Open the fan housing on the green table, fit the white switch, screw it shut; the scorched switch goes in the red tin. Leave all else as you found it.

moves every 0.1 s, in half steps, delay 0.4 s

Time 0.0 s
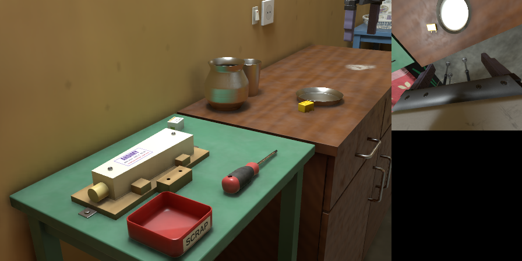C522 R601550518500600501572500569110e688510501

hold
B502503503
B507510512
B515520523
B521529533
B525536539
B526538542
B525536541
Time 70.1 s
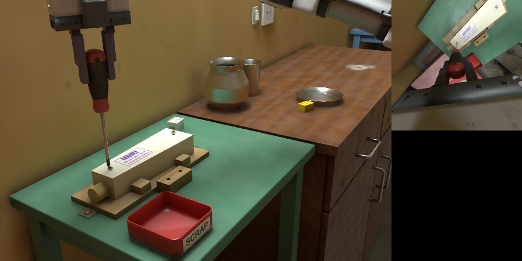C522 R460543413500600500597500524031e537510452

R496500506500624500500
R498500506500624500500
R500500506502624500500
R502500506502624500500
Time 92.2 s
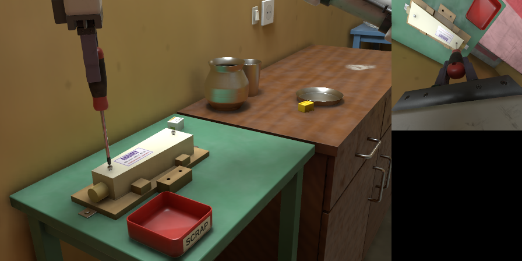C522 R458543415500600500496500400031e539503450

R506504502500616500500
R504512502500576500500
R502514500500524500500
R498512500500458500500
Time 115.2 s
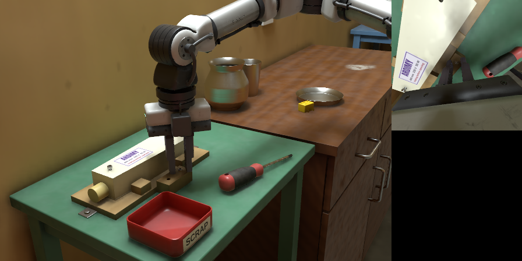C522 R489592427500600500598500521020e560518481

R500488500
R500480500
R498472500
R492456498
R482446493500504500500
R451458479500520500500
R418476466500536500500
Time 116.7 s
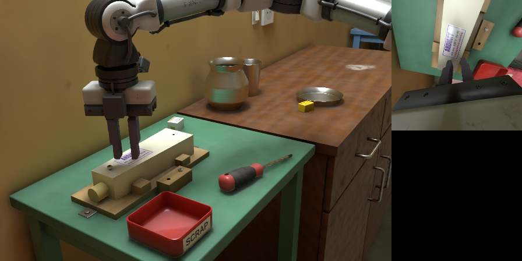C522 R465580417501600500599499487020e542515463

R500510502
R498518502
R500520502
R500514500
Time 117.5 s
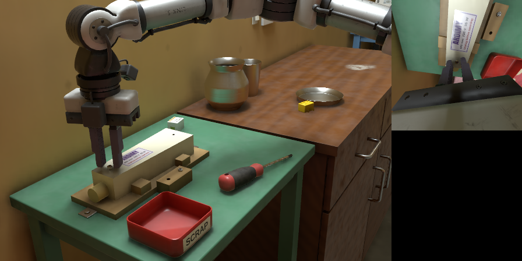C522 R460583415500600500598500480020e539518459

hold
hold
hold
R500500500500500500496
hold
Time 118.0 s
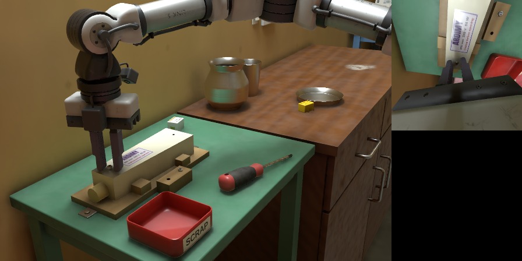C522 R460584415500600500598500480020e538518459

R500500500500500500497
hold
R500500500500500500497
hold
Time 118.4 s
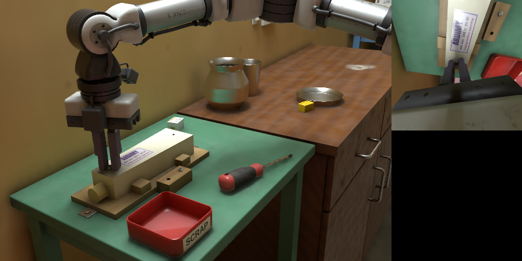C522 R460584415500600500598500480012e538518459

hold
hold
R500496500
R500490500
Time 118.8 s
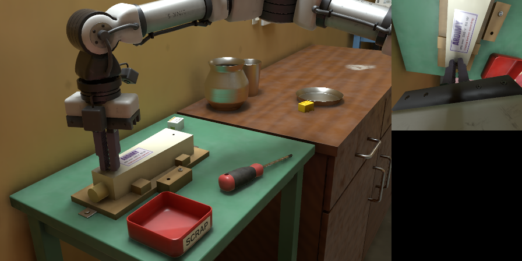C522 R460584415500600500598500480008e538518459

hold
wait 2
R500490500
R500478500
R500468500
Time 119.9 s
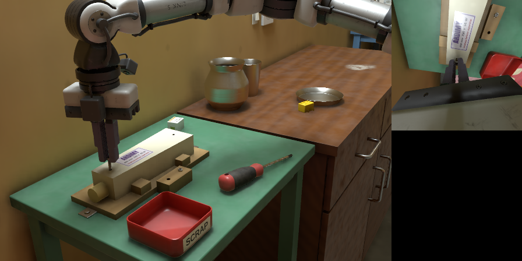C522 R460578415500600500598500480008e539515458

R593514521
R571528516
R540538508
R516536503
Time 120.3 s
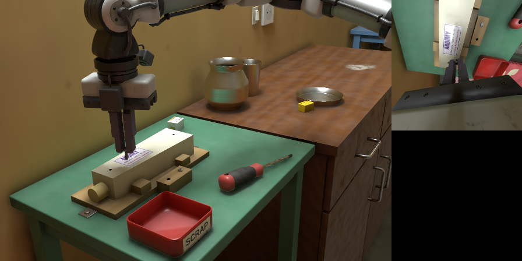C522 R472576418499600501598501480008e550511469

R504522500
R500508500
hold
hold
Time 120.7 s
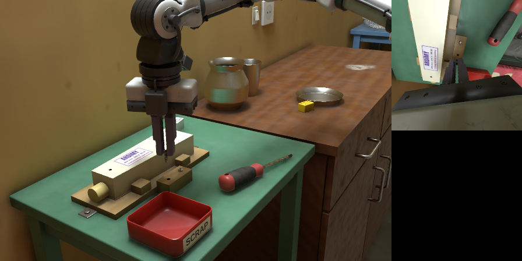C522 R484581420499600501598501480008e556511475

R498502500
R498506498
R498510496
R498512496
R498512498
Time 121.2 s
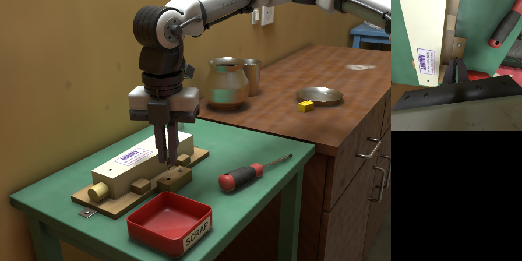C522 R485584420500600500598500480008e555512475

R498512498
R500512500
R500512500
R500512500
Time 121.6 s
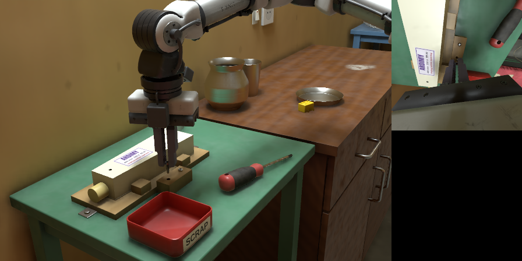C522 R484586420500600500598500480008e554513475

R500512498
R500512500
R500512500
R500512500
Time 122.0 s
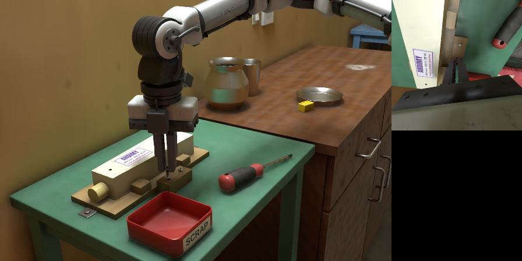C522 R484588420500600500598500480008e554514475

R500514500
R500512500
R500510500
R500500500
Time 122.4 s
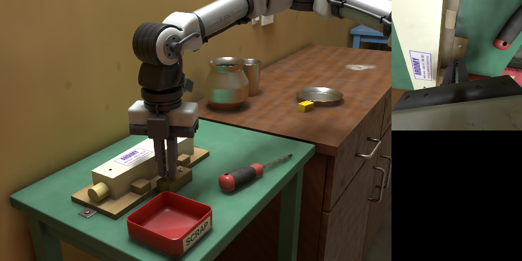C522 R484590420500600500598500480008e554515475

hold
hold
hold
hold
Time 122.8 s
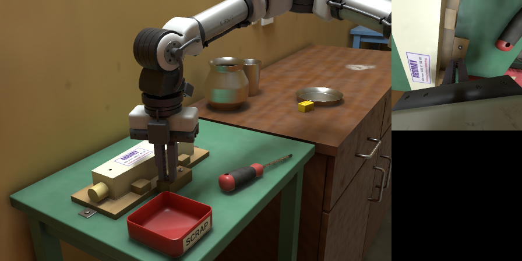C522 R484592420499600500598501480008e553516475

hold
R500500500500500500512
hold
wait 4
R500494500
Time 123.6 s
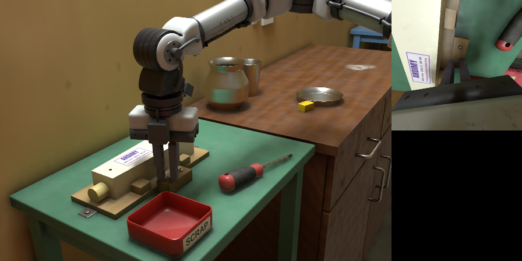C522 R484592420500600500598500480020e553516475

R500488500
R500480500
R500472502498500500540
R492460504498502500540
R481454509500508500540
R455460520502530498540
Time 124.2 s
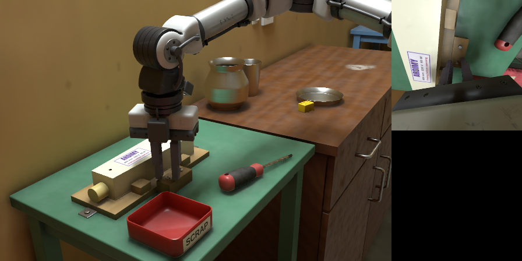C522 R484591420500600500598500480020e553516475

R432470532500552498540
R430482534500556500540
R442490529500544502530
R467496516502524500500
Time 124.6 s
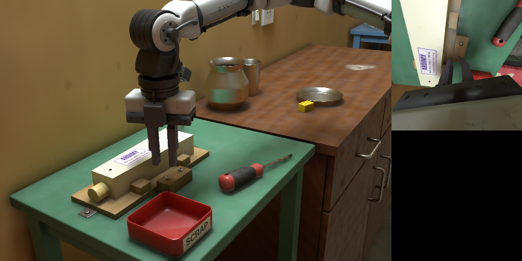C522 R482582421500600500597500476027e553512473

hold
hold
R500500500500500502500
hold
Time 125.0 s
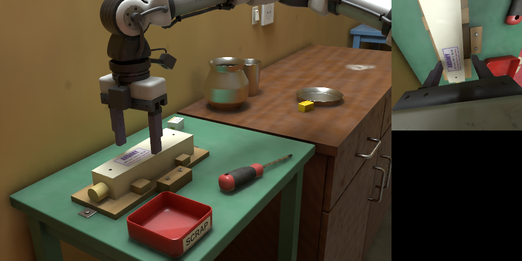C522 R469579427500600499583500445078e548513469

hold
R500512498
R500522498500502500500
R502530498
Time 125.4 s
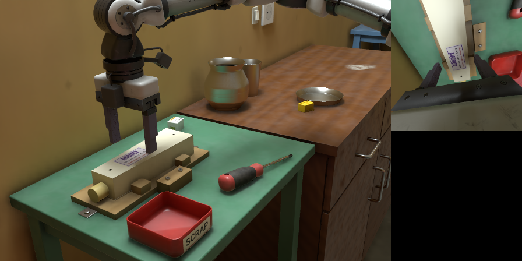C522 R468579427500600500582500443078e548512468

R500528500
R500526500
R500520500
hold
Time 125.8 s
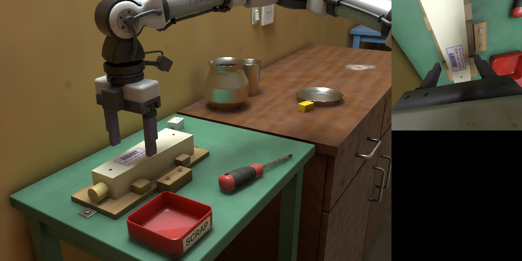C522 R468582427500600500582500443078e548514469

hold
R500500500
hold
R500500500500500500460
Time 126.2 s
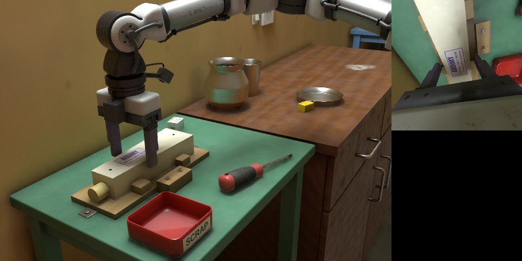C522 R468586427500600500582500443078e547516469

R500500500500500500460
R500500500500500500460
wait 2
R500500500500500500460
R500500500500500500490
R500500500500500500490
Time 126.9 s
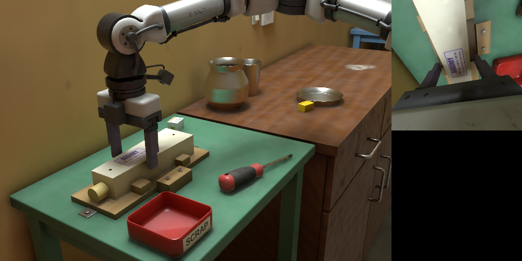C522 R468587427500600500582500443073e547516469

R500500500500500500490
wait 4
R500496500
R500492500
R500486500
R500480500
R500474500
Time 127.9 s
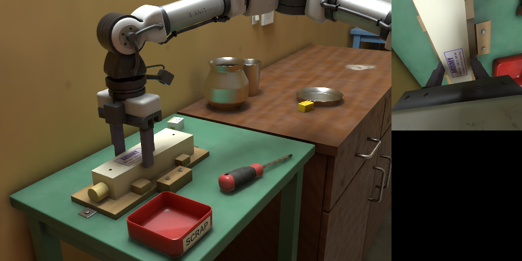C522 R468587427500600500582500443059e547516469

R496472504
R473482513
R447492523
R420500536
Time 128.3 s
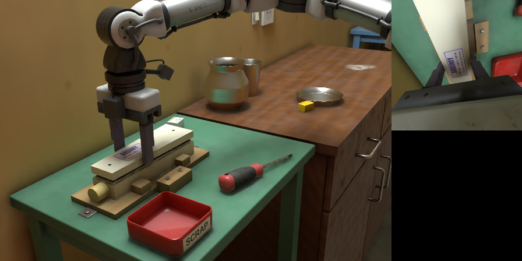C522 R468584427500600500582500443059e548515469

R404504543
R406518543
R420536538
R447552525502498502500
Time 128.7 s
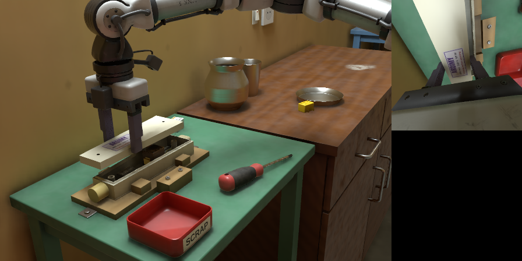C522 R459580432500600500582499443059e543516464

R473558513
R490554505
R496542500
R500530500
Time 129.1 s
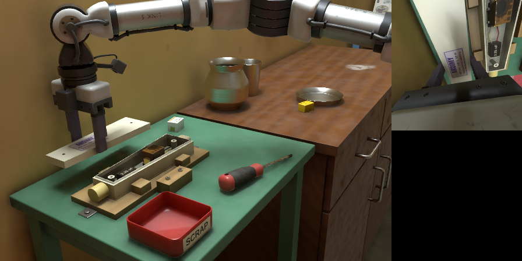C522 R443587439501600499582499443059e532526452

R500518500
R502510502
R500506500500500500519
hold
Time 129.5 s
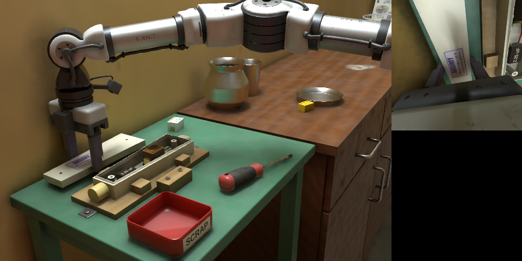C522 R442595439500600500582500443059e531530451

hold
hold
hold
hold
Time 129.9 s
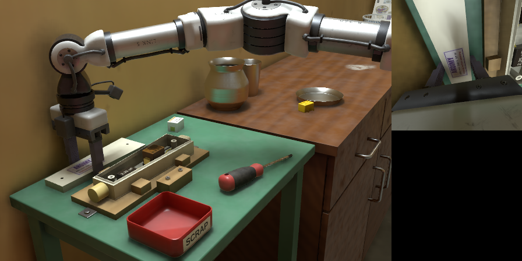C522 R442597440500600500582500443061e531531451

R500488500
R500476500
R500468500
R504464500500500500462
R520442499
R544422498
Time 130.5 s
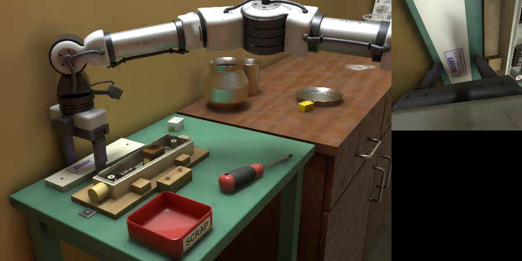C522 R442596440500600500582500443078e531530451

R580434498
R608468498
R622494496e590452587
R620504496498502498500
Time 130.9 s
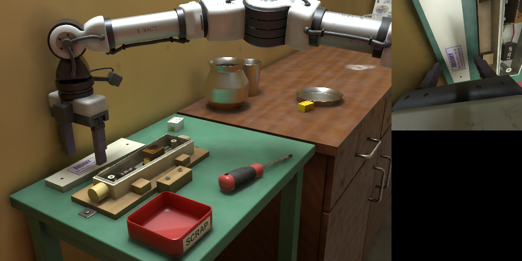C522 R444586439500600500582500443078e535523456

R594510497
R560514497
R526512497
hold
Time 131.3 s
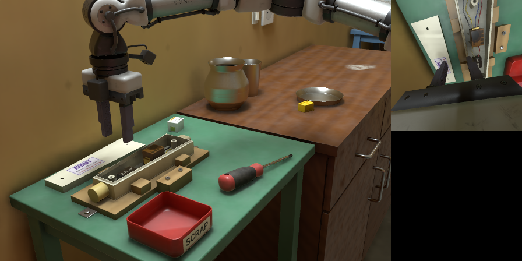C522 R462580439499600501582501443040e548515469

hold
hold
R500502500
R500508500
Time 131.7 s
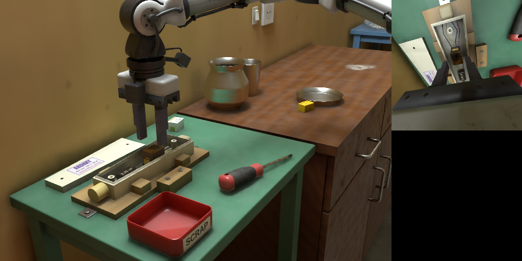C522 R476582438499600500582501443040e557512477

R500512500
R500512500
R500512500
R500512500
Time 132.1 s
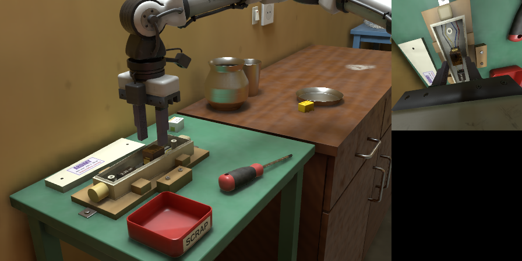C522 R476582438500600500582500443040e557512477

R500512500
R500512498
R500512498
R500512500
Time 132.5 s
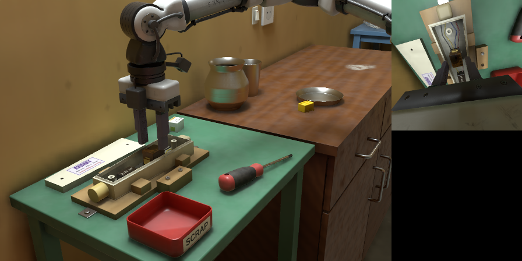C522 R476584438500600500582500443040e557513477

R500512500
R500500500
hold
hold
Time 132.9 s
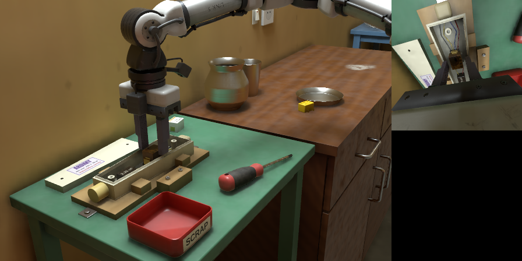C522 R476587438500600500582500443040e557514477

hold
hold
hold
R500500500500500500460
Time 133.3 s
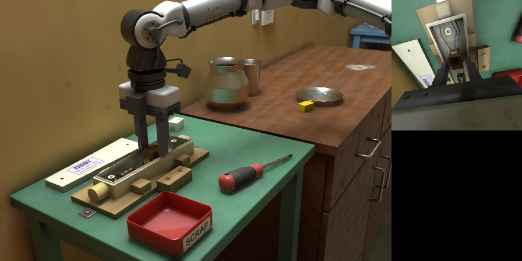C522 R476587438500600500582500443040e557514477

hold
hold
hold
hold
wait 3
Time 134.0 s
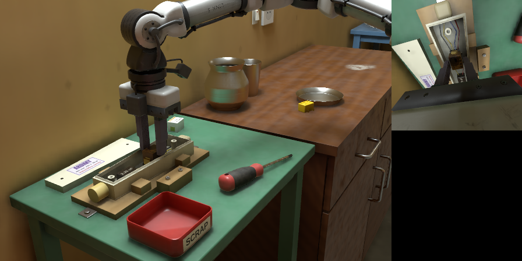C522 R476587438500600500582500443027e557514477

R502496500
R500492500
R500488500
R500482500
R500476500
R502470500
R500482500
R500482500
R500476500
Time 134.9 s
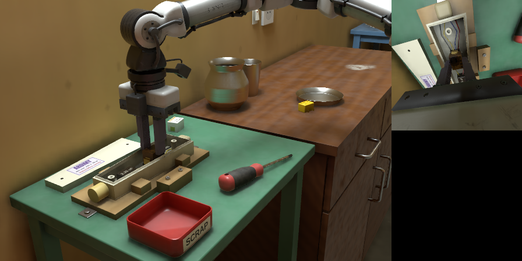C522 R476587438500600500582500443027e557514477

R500474496
R505482474500510498500e494496494
R511494445500524498500e486510493
R517500415500536500500e475508483
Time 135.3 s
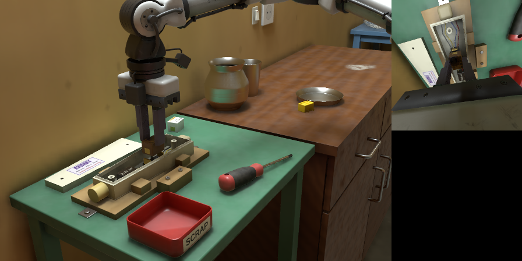C522 R476581438500600500582500443027e558511476

R520502395500544500500e471496472
R520500385500548500500e464506468
R522500385500550500500e460508464
R522502385500550500500e458498456
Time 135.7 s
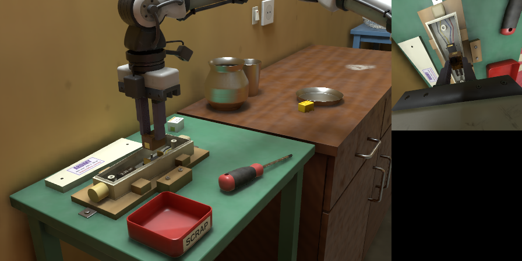C522 R478578431501600500575500434027e555512475

R522500389500548500500
R519500403500542500500e464494454
R514502425500534500500e468518468
R506500456500520500500e479524485
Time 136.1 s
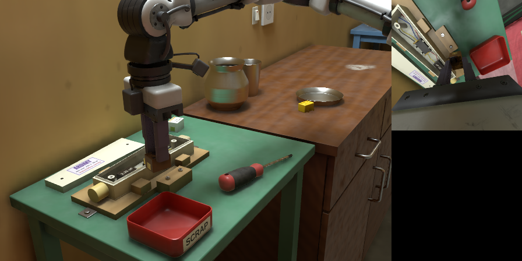C522 R481578411500600500553500415027e549512469

R503500484e492512496
hold
hold
hold
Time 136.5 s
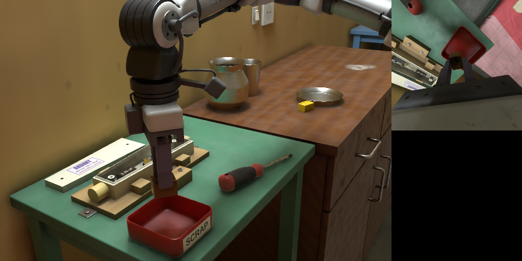C522 R485578390500600500524500403027e541513460

hold
R504516498
R508532494
R508548492
R506550494
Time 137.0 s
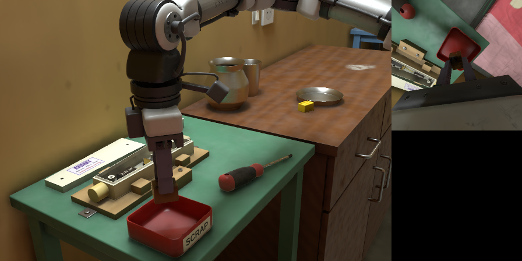C522 R485578389500600500523500403027e541513460

R504544498
R502534500
R502522500
R500514500500500500515
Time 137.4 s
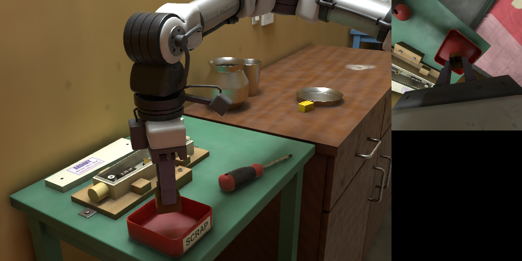C522 R486583388500600500523500403027e540515460

hold
hold
hold
hold
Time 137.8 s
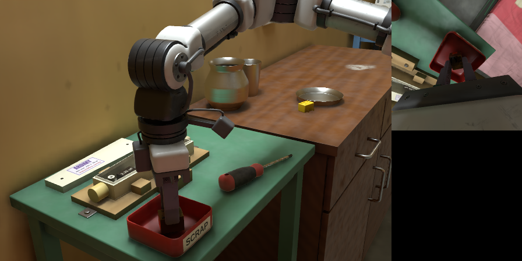C522 R487591388500600500523500403027e539519460

hold
R500490500
R500478500
R500470500
R500468506500504500500
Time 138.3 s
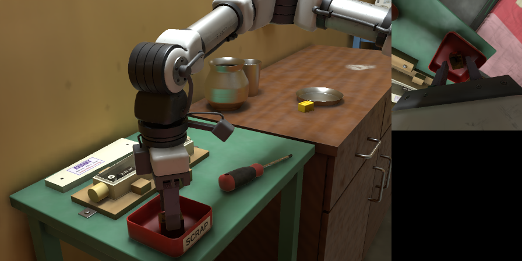C522 R487592388500600500523500403042e539519460

R498462538500522500500
R496460574500544500500
R495474602500562500500
R494490612500568500500
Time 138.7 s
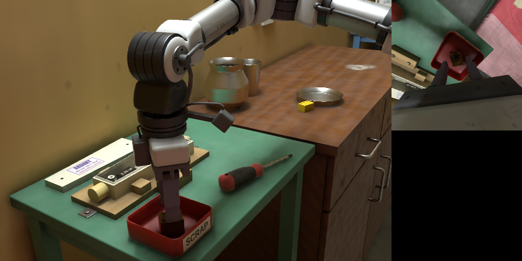C522 R487587388500600500523500403042e540517460

R494500618500572500500
R496500620500572500500
R496500620500572498500
R494500618502572498500e548498537
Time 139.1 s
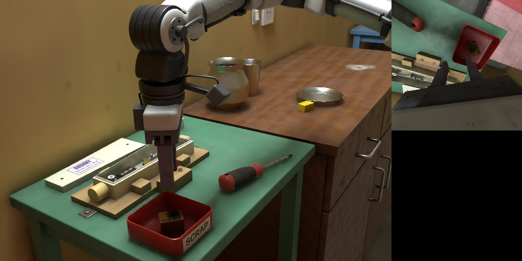C522 R486581403500600500490500400042e547513467

R494500618502572500500e544520540
R496502618502572500500e542524538
R496502620500572500500
R494500618500572500500
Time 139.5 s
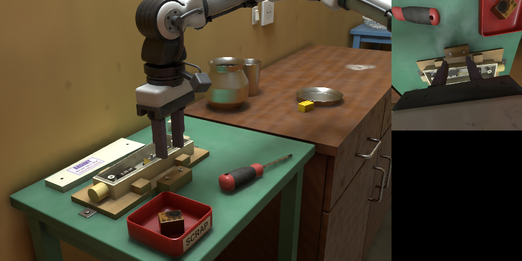C522 R485581431500600500438500422042e561510478

R494500618502570500500
R494500618502570500500
R494502618502572500500
R494502618500572500500
